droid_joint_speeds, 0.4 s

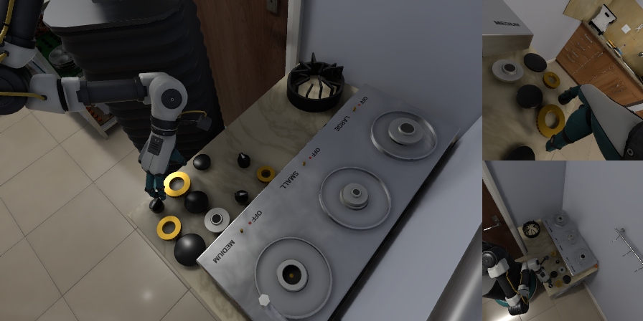R joints -50 34 125 -2 -101 141, 71 -438 48, -1 -2 -100, -50 -87 2, 92, tips 15 -7 125, 24 100 126, 7 100 125, -10 40 66, -21 39 60. Torso joints 449. Base. Camera 299 -801 683, -6 53 -84, 99 -3 -9

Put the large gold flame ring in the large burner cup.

[0.14, -0.20, -0.19, -0.16, 0.08, -0.17, 0.13, 0.000, 0.009, 0.000, 0.000, -0.008, 0.000, 0.000, -0.012, 0.000, 0.000, 0.000, 0.000, 0.000, 0.000, 0.000, 0.000, 0.000, 0.000, 0.000]
